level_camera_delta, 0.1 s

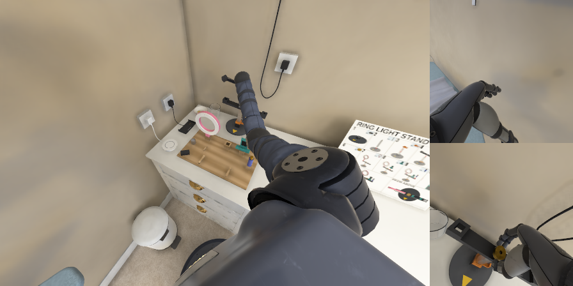R 164 508 749, -1 100 0, 52 1 86, 30, tips 16 25 124, 24 70 125, 7 71 125, -10 42 56, -22 42 51. L -625 277 -131, -35 62 70, 89 0 45, 96, tips 15 12 123, 21 -106 124, 4 -106 125, -13 -107 122, -28 -104 102. Base. Head -42 49. Camera 705, 0 76 65, 100 0 0

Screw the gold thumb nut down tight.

R501499501501446500501t500499500i500500500m500500500r500499506l500498505 L501500500t500500500 B500500500
